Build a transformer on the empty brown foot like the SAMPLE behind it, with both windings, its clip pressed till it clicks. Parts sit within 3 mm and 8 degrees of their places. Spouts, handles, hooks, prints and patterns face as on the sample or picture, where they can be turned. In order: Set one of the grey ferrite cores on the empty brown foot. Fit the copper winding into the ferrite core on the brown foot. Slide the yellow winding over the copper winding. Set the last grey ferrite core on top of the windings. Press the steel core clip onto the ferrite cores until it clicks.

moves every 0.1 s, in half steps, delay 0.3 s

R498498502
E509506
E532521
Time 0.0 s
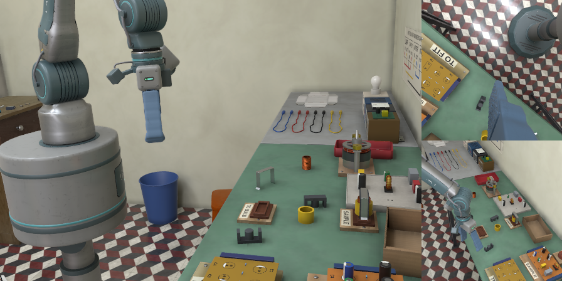C516 R464563480500600500485500599090e411444538

E564543
E597565
E624583
E638593
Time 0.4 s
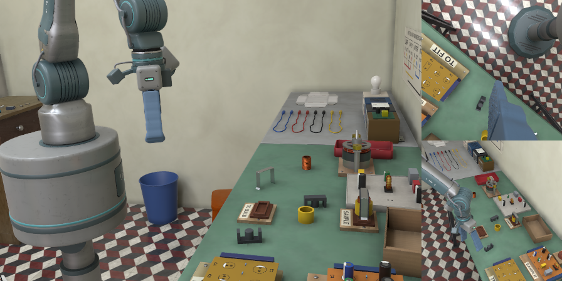C516 R464563480500600500485500599090e411444537

E639593
E627585
E601567
E566544
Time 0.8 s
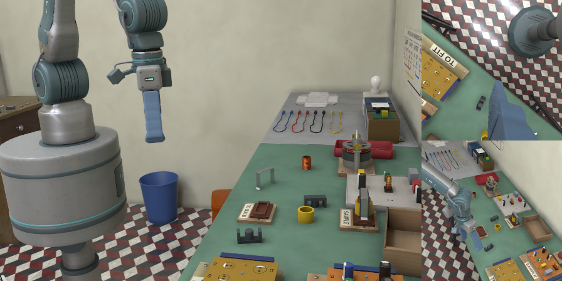C516 R464563480500600500485500599090e411444537

hold
hold
hold
hold
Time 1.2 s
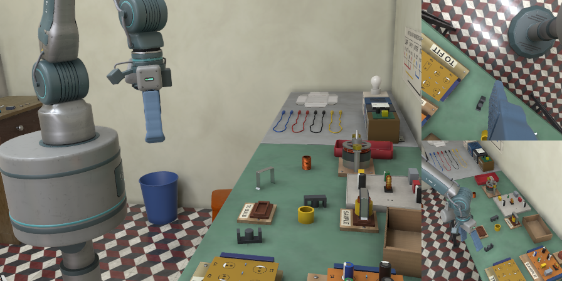C516 R464563480500600500485500599090e411444537

hold
hold
R505502505501506494500
R513510506502512488500
R523518507500518484500
